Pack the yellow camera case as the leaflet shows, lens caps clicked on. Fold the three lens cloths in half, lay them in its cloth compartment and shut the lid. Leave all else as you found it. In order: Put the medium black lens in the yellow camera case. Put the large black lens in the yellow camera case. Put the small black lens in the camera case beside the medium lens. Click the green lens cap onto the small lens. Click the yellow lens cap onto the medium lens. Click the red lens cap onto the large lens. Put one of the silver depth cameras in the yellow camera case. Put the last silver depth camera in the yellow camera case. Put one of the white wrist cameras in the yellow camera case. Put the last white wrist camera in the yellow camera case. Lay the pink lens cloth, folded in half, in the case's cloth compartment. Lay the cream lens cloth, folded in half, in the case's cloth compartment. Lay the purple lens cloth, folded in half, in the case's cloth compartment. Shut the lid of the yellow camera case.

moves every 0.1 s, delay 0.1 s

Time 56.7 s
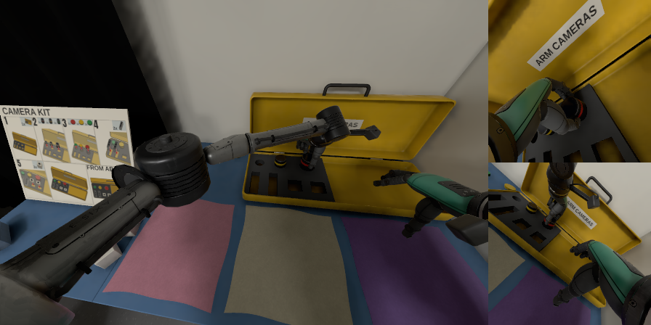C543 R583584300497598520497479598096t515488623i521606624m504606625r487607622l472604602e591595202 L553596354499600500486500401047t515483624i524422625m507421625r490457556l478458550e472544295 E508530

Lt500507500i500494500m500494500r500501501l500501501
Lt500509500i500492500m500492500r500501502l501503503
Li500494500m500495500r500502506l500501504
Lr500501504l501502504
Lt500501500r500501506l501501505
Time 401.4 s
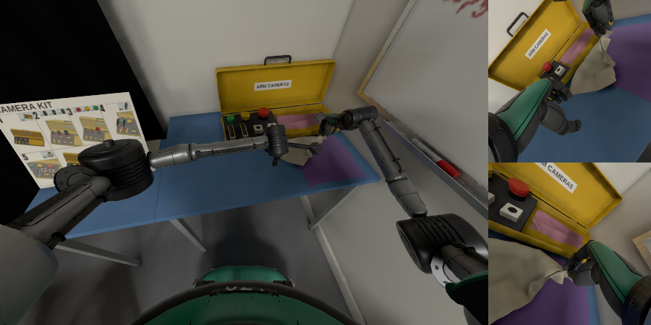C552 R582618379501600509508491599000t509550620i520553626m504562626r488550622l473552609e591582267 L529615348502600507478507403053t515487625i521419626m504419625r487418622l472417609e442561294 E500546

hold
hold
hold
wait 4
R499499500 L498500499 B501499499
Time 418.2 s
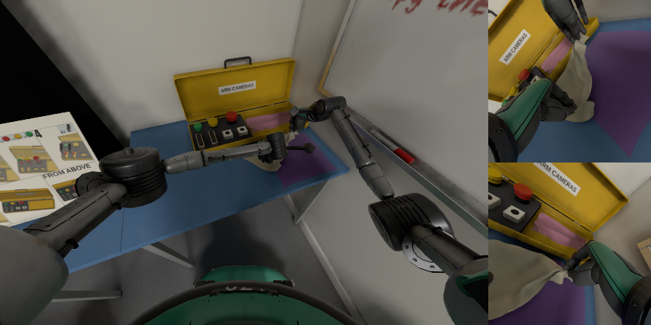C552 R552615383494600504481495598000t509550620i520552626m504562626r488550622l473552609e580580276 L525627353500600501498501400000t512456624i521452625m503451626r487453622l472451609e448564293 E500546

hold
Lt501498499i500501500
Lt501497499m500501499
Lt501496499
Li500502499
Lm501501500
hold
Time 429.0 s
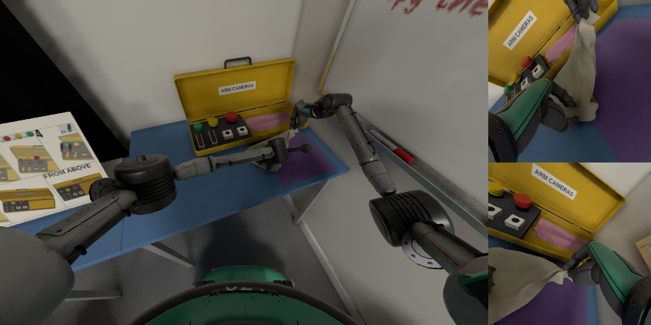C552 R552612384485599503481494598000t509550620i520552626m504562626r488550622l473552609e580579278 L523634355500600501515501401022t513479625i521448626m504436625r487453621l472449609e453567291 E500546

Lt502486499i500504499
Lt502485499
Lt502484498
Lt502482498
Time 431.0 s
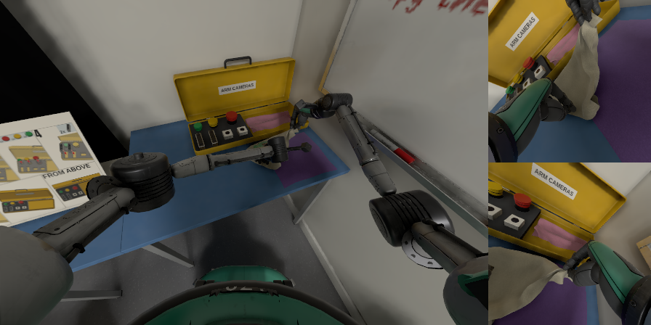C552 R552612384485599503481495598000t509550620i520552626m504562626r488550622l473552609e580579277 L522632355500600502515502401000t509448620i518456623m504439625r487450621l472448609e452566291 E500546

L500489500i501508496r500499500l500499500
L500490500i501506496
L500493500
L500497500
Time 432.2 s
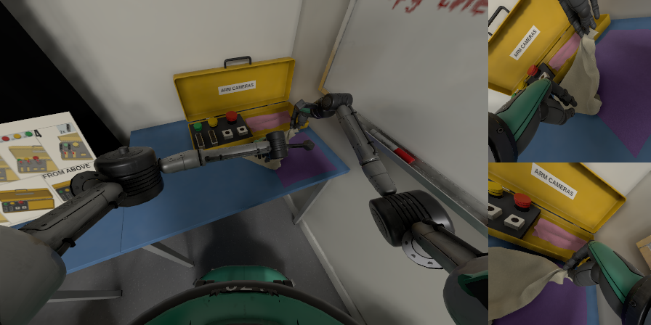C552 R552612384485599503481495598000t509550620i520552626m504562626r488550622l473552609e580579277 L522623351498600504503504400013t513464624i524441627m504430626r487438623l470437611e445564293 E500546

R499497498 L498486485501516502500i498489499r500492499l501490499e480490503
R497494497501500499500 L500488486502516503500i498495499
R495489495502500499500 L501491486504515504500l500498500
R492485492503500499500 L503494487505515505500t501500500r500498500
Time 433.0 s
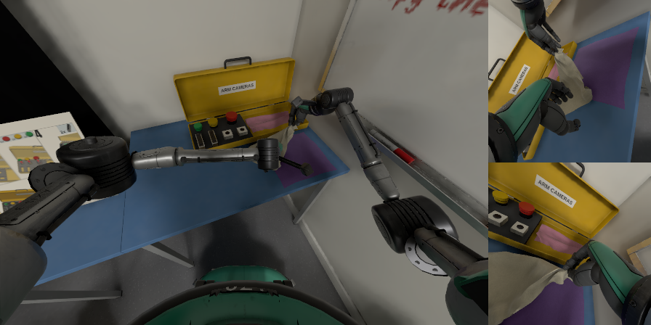C552 R548604380488599508481490598000t509550620i520552626m504562626r488550622l473552609e582581275 L522616341491598516458511410049t514485624i522421626m504421626r487421622l472419609e434559294 E500546

R490481491503500498500 L504496489505514505500
R489482491503500499500 L504497490505514505500e496491503
R489483490503500499500 L505498490505515505500
R489483490503500499500 L505498492506514505500
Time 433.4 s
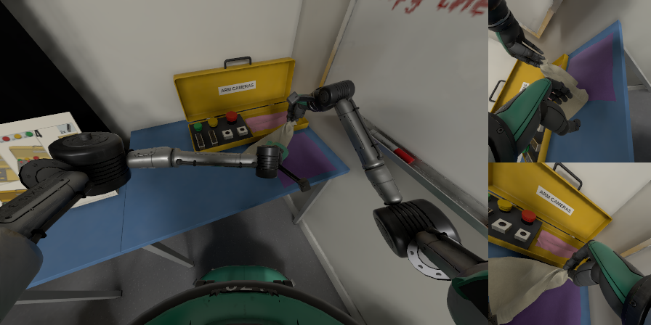C552 R544596376491599513481486597000t509550620i520552626m504562626r488550622l473552609e582581274 L524614336488596526440514422049t515485624i521421625m504421626r487421622l472419609e432556295 E500546

R489484490502500498500 L506499494507512505500
R489484490502500498500 L506500496507511504500
R489484489502500499500 L507502496507510504500
R489485489503501499500 L506502497507510504500
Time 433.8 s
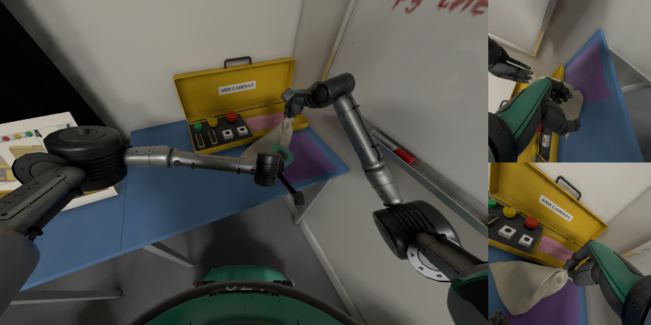C552 R539589372493598516481483597000t509550620i520552626m504562626r488550622l473552609e582582273 L527614334487592537425516436049t515485624i521421625m504421626r487421622l472419609e432554296 E500546

R489485490503501499500 L507502497507511504500
R489484490502500499500 L507501497507511503500
R489484490502500499500 L506502497508510503500
R491488492502500498500 L504502498506508503500
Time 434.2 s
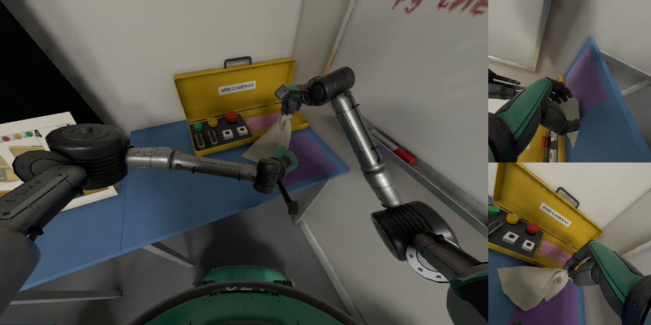C552 R535583368494598520482479596000t509550620i520552626m504562626r488550622l473552609e581582273 L530614333489587549415517450049t515485624i521421625m504421626r487421622l472419609e433554296 E500546

R495494496501500499500
L501499500
hold
hold
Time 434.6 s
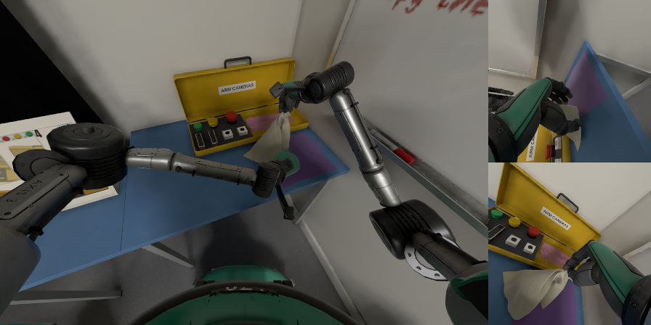C552 R532580366496597522482477596000t509550620i520552626m504562626r488550622l473552609e581582273 L531615333490584554411517457049t515485624i521421625m504421626r487421622l472419609e433554296 E500546

hold
hold
hold
hold
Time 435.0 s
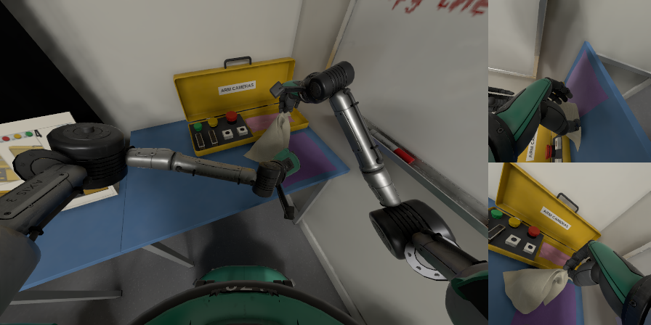C552 R532580366496597522482478596000t509550620i520552626m504562626r488550622l473552609e581582273 L531614333490584554411517457049t515485624i521421625m504421626r487421622l472419609e433554296 E500546

hold
hold
hold
hold
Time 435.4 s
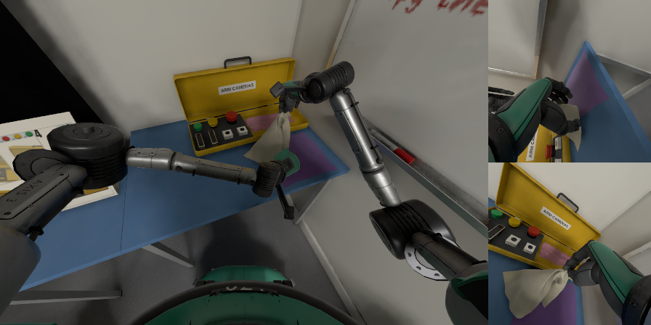C552 R533580366496597522482478596000t509550620i520552626m504562626r488550622l473552609e581582273 L531614333490584554412517457049t515485624i521421625m504421626r487421622l472419609e433553296 E500546

hold
L500500500
hold
hold
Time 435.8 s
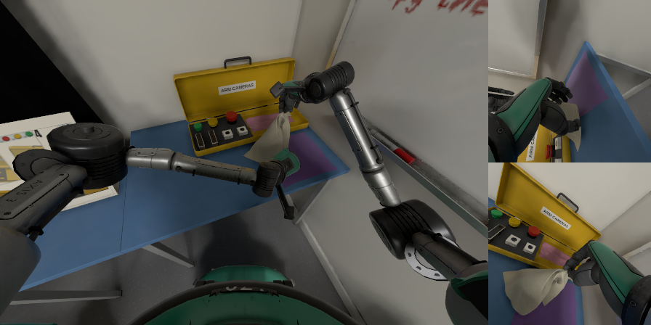C552 R533580366496597522482478596000t509550620i520552626m504562626r488550622l473552609e581582273 L531615333490584554412517457049t515485624i521421625m504421626r487421622l472419609e433554296 E500546

hold
hold
hold
hold
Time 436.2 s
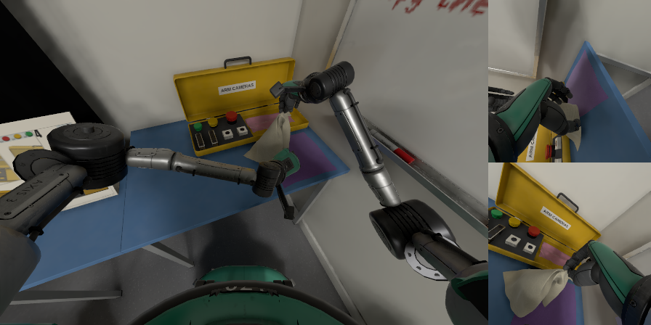C552 R533580366496597522482478596000t509550620i520552626m504562626r488550622l473552609e581582273 L531615333490584554412517457049t515485624i521421625m504421626r487421622l472419609e433554296 E500546

hold
hold
hold
hold
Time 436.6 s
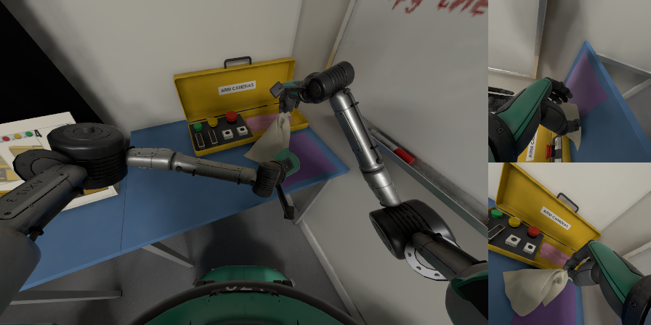C552 R533580366496597522482478596000t509550620i520552626m504562626r488550622l473552609e581582273 L531615333490584554412517457049t515485624i521421625m504421626r487421622l472419609e433554296 E500546

hold
hold
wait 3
L504503506500497500500t500501500i500499500m500499499r500499500l500499500e509499502
L508505513500494501500t500504500i500496500m500496499r500496500l500496500
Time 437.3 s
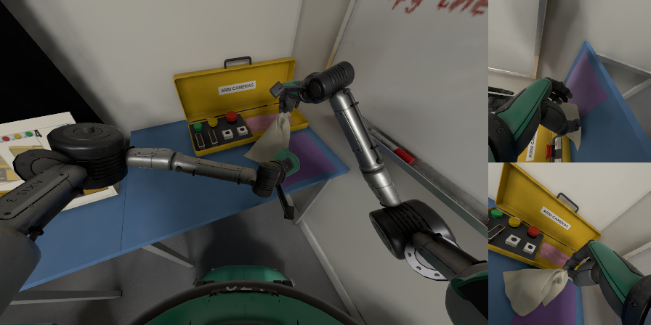C552 R533580366496597522482478596000t509550620i520552626m504562626r488550622l473552609e581582273 L531615333490584554412517456049t515485624i521421625m504421626r487421622l472419609e433554296 E500546

L511506516500493502500
L511506516499493501500m500497500
L509506515499493501500
L506506514499494501500
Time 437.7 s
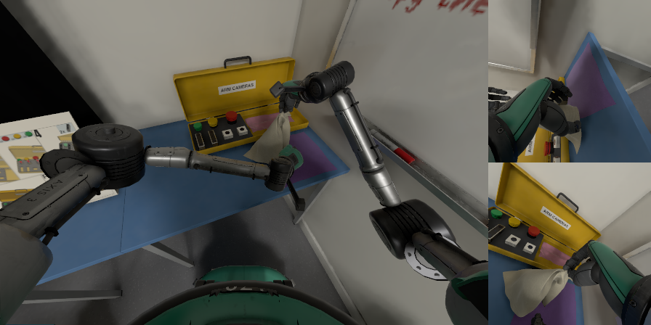C552 R532580366496597522482478596000t509550620i520552626m504562626r488550622l473552609e581582273 L535618340483584551416515447056t515489624i521418625m504417625r487417622l472415609e441555297 E500546

L503505513500496501500
L499504513
L495504512
L493503511
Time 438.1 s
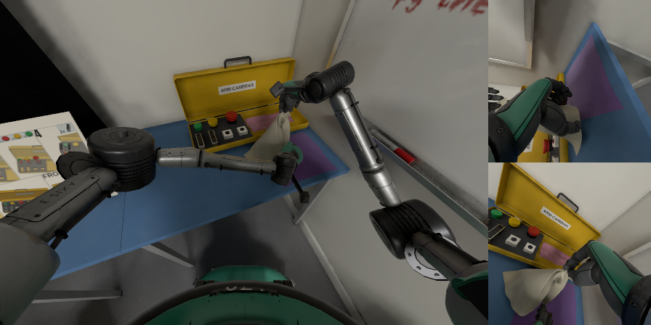C552 R532580366496597522482478596000t509550620i520552626m504562626r488550622l473552609e581582273 L536620345479584550419514443056t515489624i521417625m504417625r487417622l472415609e446556296 E500546

L493503511
L493503511e497497501
L493503511
L493502510
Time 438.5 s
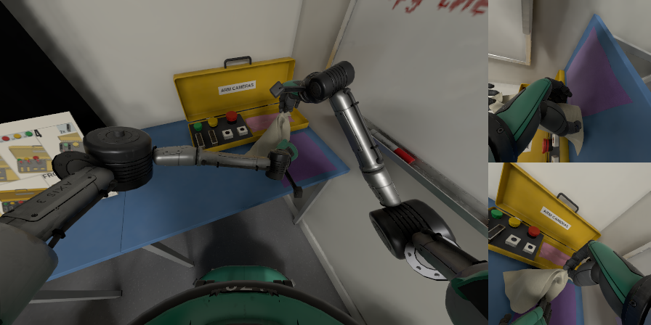C552 R533580366496597522482478596000t509550620i520552626m504562626r488550622l473552609e581582273 L533622350479584550419514443056t515489624i521418625m504417625r487417622l472415609e445556296 E500546

L496502506
hold
hold
hold
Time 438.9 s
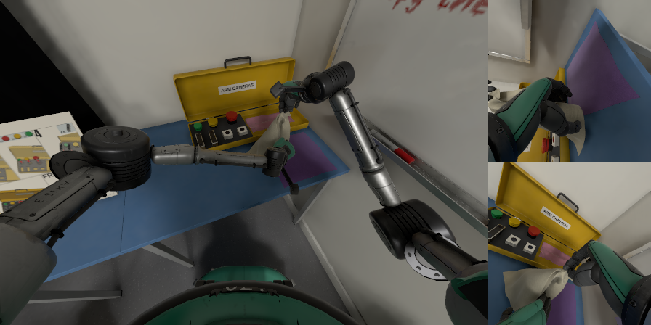C552 R533580366496597522482478596000t509550620i520552626m504562626r488550622l473552609e581582273 L531622352479584550419514443056t515489624i521418625m504417625r487417622l472415609e444556296 E500546

hold
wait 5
L499500503
L498501506
L497502507
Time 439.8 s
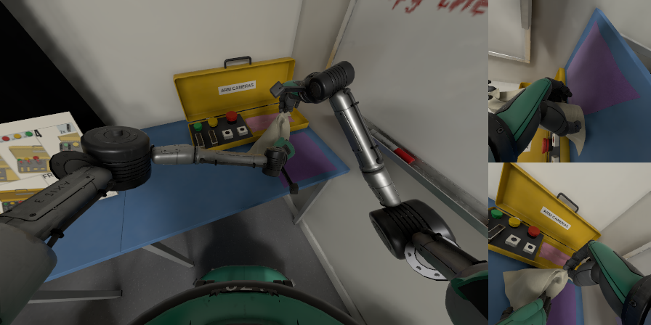C552 R533580366496597522482478596000t509550620i520552626m504562626r488550622l473552609e581582273 L531622353479584550419514443056t515489624i521418625m504417625r487417622l472415609e444556297 E500546

L497502506
L497501506
L498501506
L498501504
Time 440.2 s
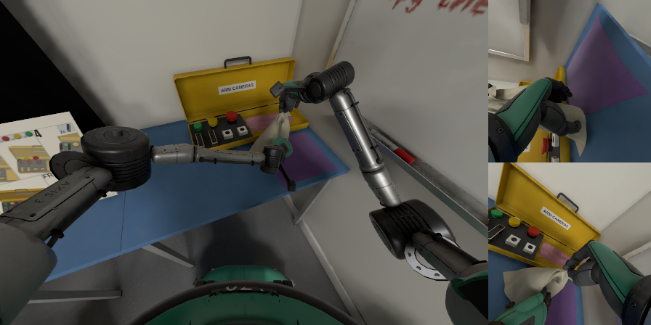C552 R533580366496597522482478596000t509550620i520552626m504562626r488550622l473552609e581582273 L530623356479584550419514443056t515489624i521418625m504417625r487417622l472415609e444556296 E500546

hold
hold
hold
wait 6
L501499500504499503500t500501500i500499500m500499500r500499500l500499500
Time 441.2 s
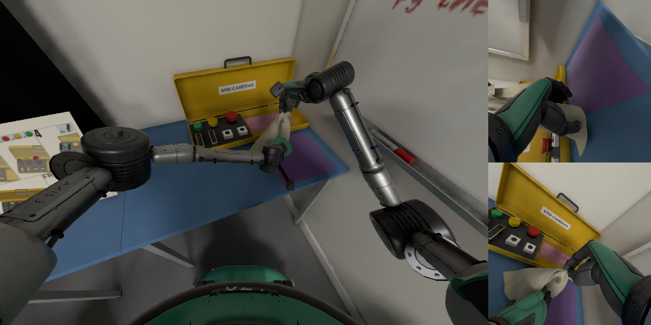C552 R533580366496597522482478596000t509550620i520552626m504562626r488550622l473552609e581582273 L530624357479584550419514443056t515489624i521418625m504417625r487417622l472415609e444556296 E500546

L502499499508499506500t500503500i500497500m500498500r500497500l500498500
L503500498510499507500
L503500499510499508500
L502500499510498508500
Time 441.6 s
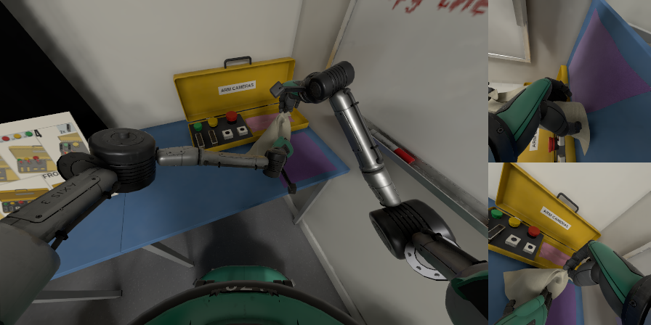C552 R533580366496597522482478596000t509550620i520552626m504562626r488550622l473552609e581582273 L530623357473578557419513444060t515491624i521415625m504416625r487415622l472413609e447557296 E500546

L502500499510498508500
L503500499510498508500
L502500499510499508500
L502500499509499508500e512511493
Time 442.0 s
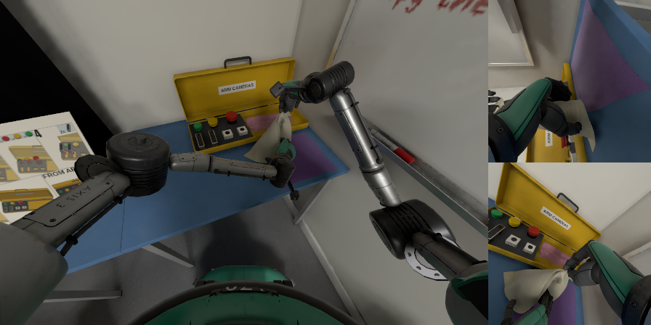C552 R533580366496597522482478596000t509550620i520552626m504562626r488550622l473552609e581582273 L530623357463565566419512443061t515491624i521415625m504415625r487414622l472413609e453558295 E500546

L502500499509498507500
L501501499506499504500e507511494
L501500499
hold
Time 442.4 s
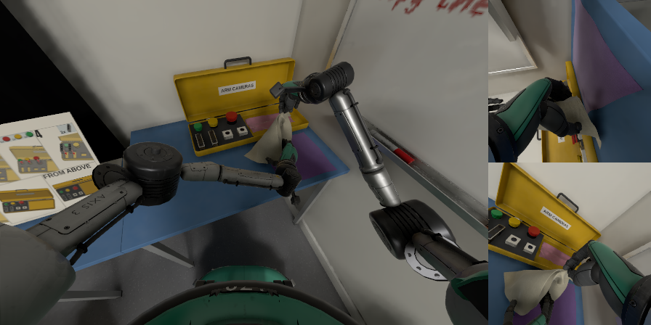C552 R532580366496597522482478596000t509550620i520552626m504562626r488550622l473552609e581582274 L531623357456553573418511443061t515491624i521415625m504415625r487414622l472413609e457563292 E500546

hold
hold
hold
hold
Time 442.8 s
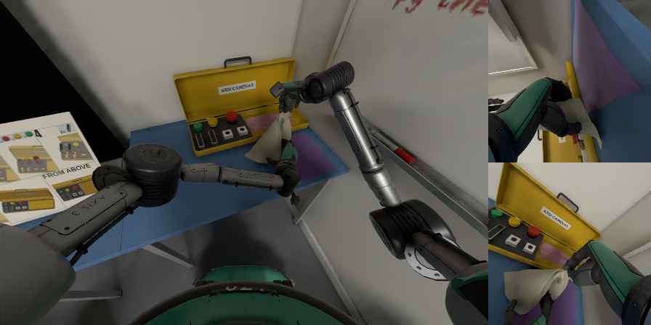C552 R533580366496597522482478596000t509550620i520552626m504562626r488550622l473552609e581582273 L531623357456553573418511443061t515491624i521415625m504415625r487414622l472413609e457563292 E500546

hold
hold
hold
hold
hold
